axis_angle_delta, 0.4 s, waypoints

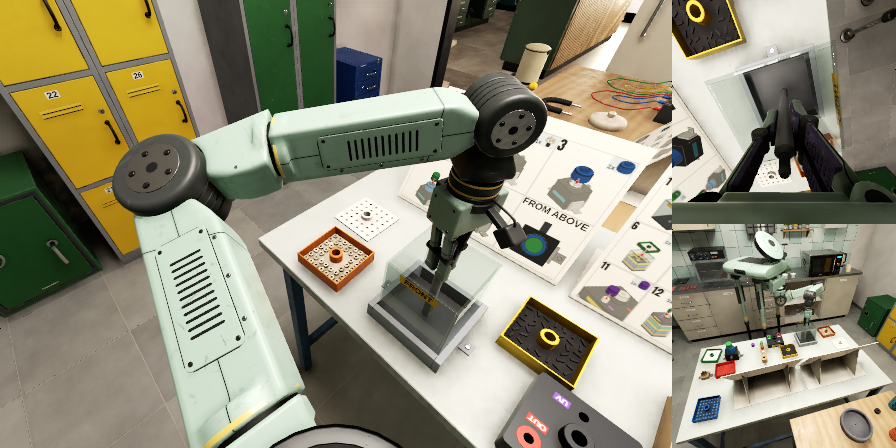R 565 -174 162, 0 0 -100, -45 89 0, 14. Base. Head 0 44. Camera 238 0 556, 73 0 -69, 0 -100 0

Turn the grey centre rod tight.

position: -0.1 0.0 0.0; rotation: 0.00 0.00 -1.00 49.2; gripper: 1.0
